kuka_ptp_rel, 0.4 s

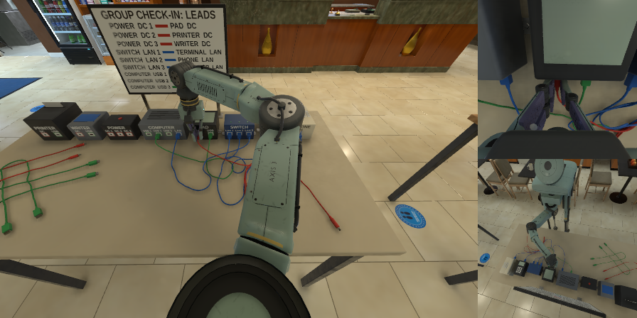R joints 21 105 -93 75 105 -91 51, 808 172 847, 1 -1 -100, 3 -100 1, 9. Torso joints 564. Base. Head 0 46. Camera 236 0 1295, 70 0 -72, 0 -100 0

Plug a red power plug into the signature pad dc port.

PTP_REL {A1 0.05, A2 -0.06, A3 0.07, A4 0.05, A5 -0.09, A6 -0.02, A7 0.02}
GRIP(0.0)
